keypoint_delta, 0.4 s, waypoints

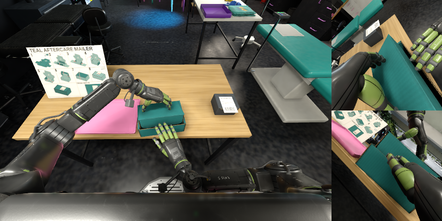R -3 601 226, -22 80 56, -37 -60 71, 27, tips 55 104 74, 27 143 97, 5 148 108, -17 145 97, -40 123 85. L -44 499 366, 4 100 1, -99 4 -13, 96, tips 14 18 120, 22 -110 121, 4 -111 123, -13 -112 119, -28 -108 100. Base. Head 0 54. Camera 1430, 0 81 58, 100 0 0

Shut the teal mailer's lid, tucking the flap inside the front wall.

R500499501501504495498499502t500500500i500500500m498503497r500501499l500500500 L500507497500500500500499500t502499500i500500501m500500500r500500500l500498499 B500500500 E500500
